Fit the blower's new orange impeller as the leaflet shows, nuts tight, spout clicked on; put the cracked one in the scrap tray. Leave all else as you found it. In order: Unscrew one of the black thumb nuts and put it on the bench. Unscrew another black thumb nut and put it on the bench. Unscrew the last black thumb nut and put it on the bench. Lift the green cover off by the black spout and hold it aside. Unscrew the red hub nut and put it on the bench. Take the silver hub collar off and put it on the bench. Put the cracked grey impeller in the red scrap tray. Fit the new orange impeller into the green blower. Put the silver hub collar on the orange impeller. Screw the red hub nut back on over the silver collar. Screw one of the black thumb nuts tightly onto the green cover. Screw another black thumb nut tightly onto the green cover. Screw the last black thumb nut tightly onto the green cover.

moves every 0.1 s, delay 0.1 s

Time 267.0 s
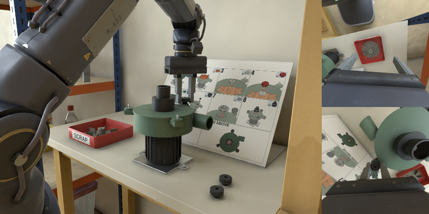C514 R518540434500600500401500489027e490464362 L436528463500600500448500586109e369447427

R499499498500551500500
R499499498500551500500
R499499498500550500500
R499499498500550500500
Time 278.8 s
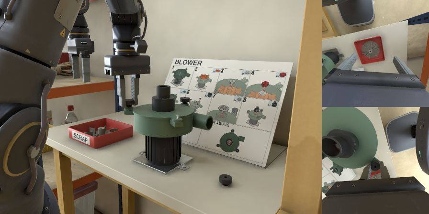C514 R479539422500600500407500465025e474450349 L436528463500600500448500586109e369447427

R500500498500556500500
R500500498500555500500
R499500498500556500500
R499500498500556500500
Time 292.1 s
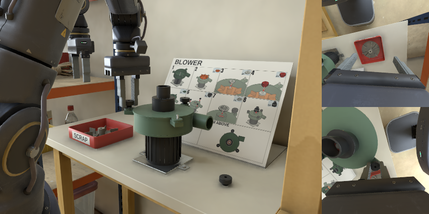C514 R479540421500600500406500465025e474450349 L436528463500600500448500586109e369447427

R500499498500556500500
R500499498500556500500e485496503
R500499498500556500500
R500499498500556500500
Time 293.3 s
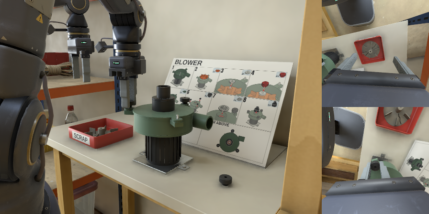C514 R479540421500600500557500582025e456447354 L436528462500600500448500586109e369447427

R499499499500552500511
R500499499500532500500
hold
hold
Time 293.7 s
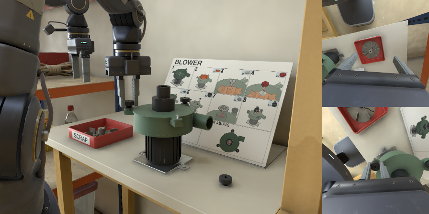C514 R479540421500600500594500535025e452447356 L436528462500600500448500586109e369447427

R500499499500500500500
hold
hold
hold
R499500499500476500500
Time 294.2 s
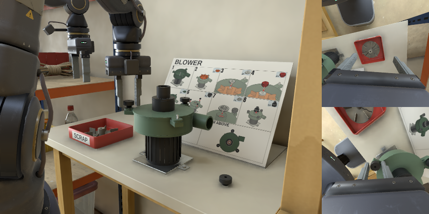C514 R479540421500600500594500535036e452447356 L436528462500600500448500586109e369447427

R499500499500453500500
R500500498500444500500
R500499498500444500500
R500499499500445500500
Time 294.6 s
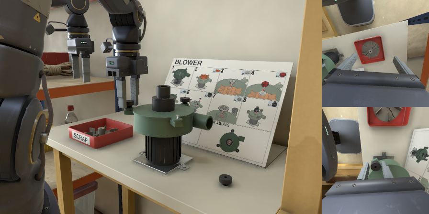C514 R479540421500600500543500590036e459447353 L436528462500600500448500586109e369447427

R500499499500444500500
R499499499500445500500
R499499499500445501500
R500500499500445501500
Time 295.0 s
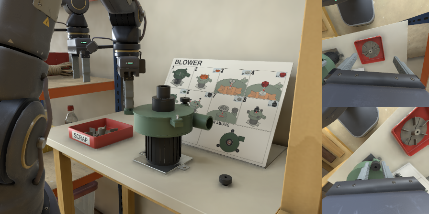C514 R479540421500600500460500592036e465448351 L436528462501600500448500586109e369447427

R500500499500445500500
R499499499500444500500
R499499499500444500500
R500500499500444500500e509502499
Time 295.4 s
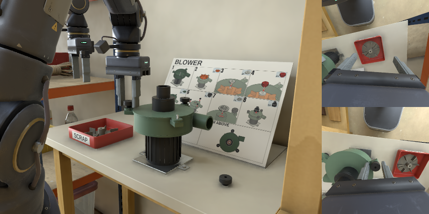C514 R479540421500600500405500531036e471449350 L436528462500600500448500586109e369447427

R500500499500445500500
R500499499500444500500
R500499499500445500500
R500500499500445500500
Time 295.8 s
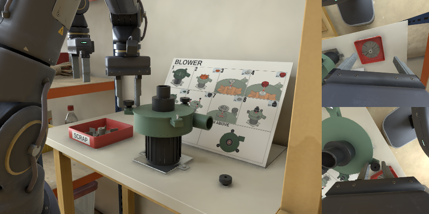C514 R479540421500600500413500450036e475450349 L436528462500600500448500586109e369447427

R499500499500444500500
R499499499500444500500
R500499499500444500500
R500500499500444500500
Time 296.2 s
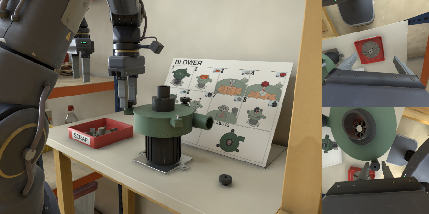C514 R479540421500600500480500402036e480452348 L436528462500600500448500586109e369447427

R500500499501444500500
R500499499501445500500
R499499499500444500500
R499499499500445500500
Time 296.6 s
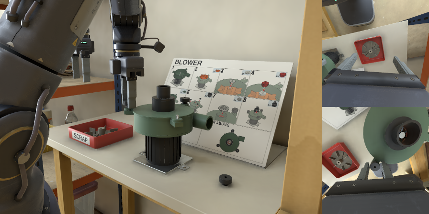C514 R479540421500600500560500420036e486455347 L436528462500600500448500586109e369447427

R500500499500449500464
R500500499500467500500
R500499500500489500500
hold
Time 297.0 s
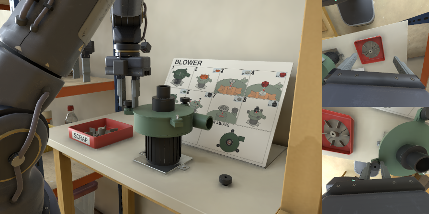C514 R479540421500600500591500459026e489457347 L436528462500600500448500586109e369447427

R500499499
hold
hold
R500499499500524500500
R500499499500547500500
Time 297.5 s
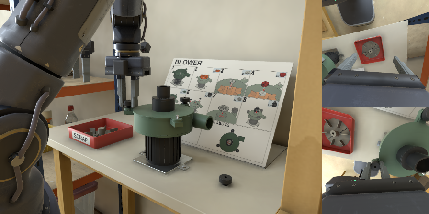C514 R479540421500600500584500446025e488456347 L436528462500600500448500586109e369447427

R500499499500555500500
R500499499500556500500
R500499499500556500500
R500499499500556500500
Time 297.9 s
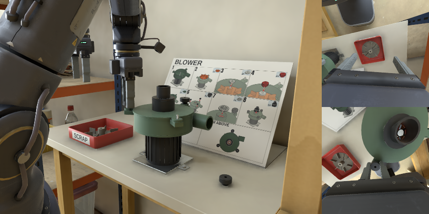C514 R478540421500600500517500401025e483453348 L436528462500600500448500586109e369447427

R500499498500556500500
R500499498500556500500
R500499498500556500500
R500499498500557500500
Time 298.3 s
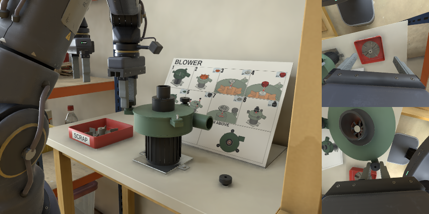C514 R478540421500600500437500423025e478451349 L436528463500600500448500586109e369447427

R500499498500555500500
R500499498500556500500
R500499498500555500500e485496503
R500499498500556500500
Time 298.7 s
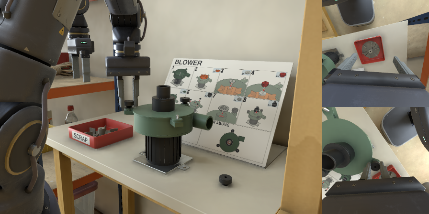C514 R479540421500600500400500496025e472449350 L436528463500600500448500586109e369447427

R500499498500555500500
R499499498500556500500
R499499498500556500500
R499499498500556500500
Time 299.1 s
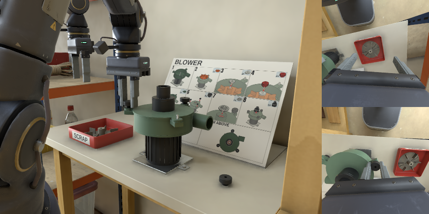C514 R479540421500600500430500571025e467448351 L436528462500600500448500586109e369447427

R499499498500556500500
R499499498500557500500
R499499498500556500500
R499499498500556500500
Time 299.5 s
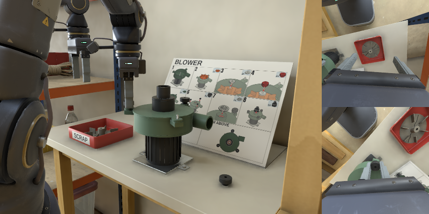C514 R479540421500600500507500600025e461447353 L436528462500600500448500586109e369447427

R499499498501556500500
R499499499501556500500
R499499499500555500500
R499499499500552500511
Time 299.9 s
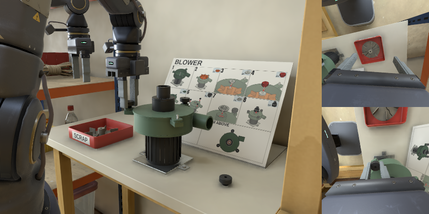C514 R479540421500600500579500561025e455447355 L436528462500600500448500586109e369447427

R499499499500533500500
hold
hold
hold
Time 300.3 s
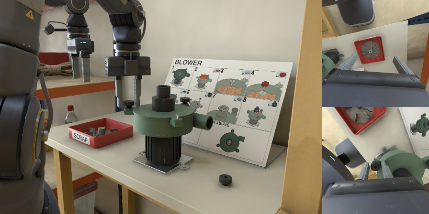C514 R479540421500600500594500535036e452447356 L436528462500600500448500586109e369447427

hold
R500499499500476500500
R500499499500453500500
R500499499501444500500
R500500499501444500500
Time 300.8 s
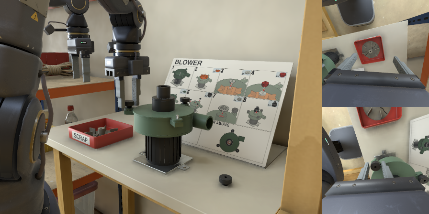C514 R479540421500600500560500580036e457447354 L436528462500600500448500586109e369447427

R500500499500444500500
R499499499500444500500
R499499499500444500500
R500499498500444500500
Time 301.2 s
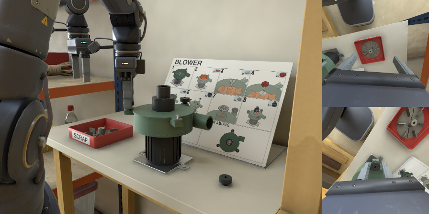C514 R479540421500600500478500598036e464448352 L436528462500600500448500586109e369447427

R500499499500445500500
R500500499500444500500
R500500499500444500500
R499499499500443500500
